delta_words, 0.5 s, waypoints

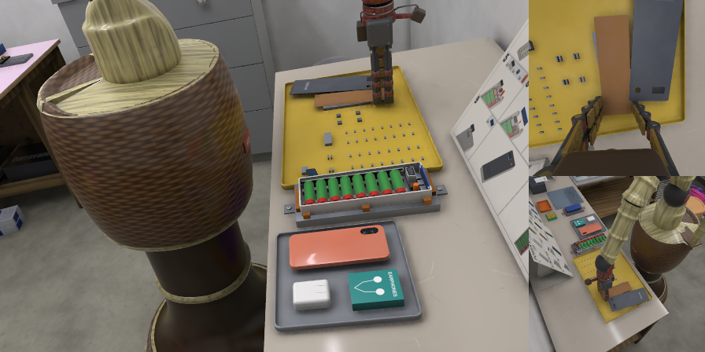R 178 524 1006, 1 100 4, 17 -5 99, 57. Camera 1314, -11 58 81, 98 19 0

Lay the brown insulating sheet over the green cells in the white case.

R left 4 near 10 tipnear 1 cw 3 close 4
